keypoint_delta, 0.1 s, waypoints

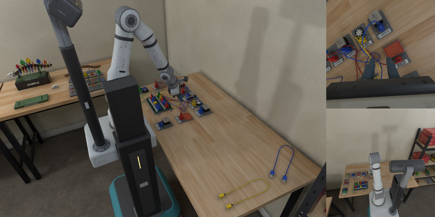R 60 772 1135, 37 91 17, -3 20 -98, 27. Base. Camera 910, -4 60 80, 100 7 0

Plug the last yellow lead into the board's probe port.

R517500464492502501482506503 B500500500
